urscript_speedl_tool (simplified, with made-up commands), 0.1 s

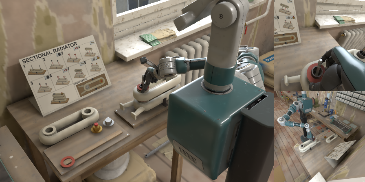R 20 808 1154, -46 89 1, 3 0 100, 39, tips 15 5 124, 15 75 125, 7 44 67, -10 41 59, -22 41 53. Base. Camera 941, -1 59 81, 100 1 0

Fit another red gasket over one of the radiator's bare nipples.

speedl(in_tool([0.037, 0.001, -0.065, 0.00, 0.00, 0.00]), a=5)
rq_move(143)
set_thumb([0.000, -0.010, 0.000])
set_index([-0.001, 0.019, 0.000])
set_middle([0.000, 0.000, 0.000])
set_ring([0.000, 0.000, 0.000])
set_little([0.000, 0.000, 0.000])
set_base([0.000, 0.000, 0.00])
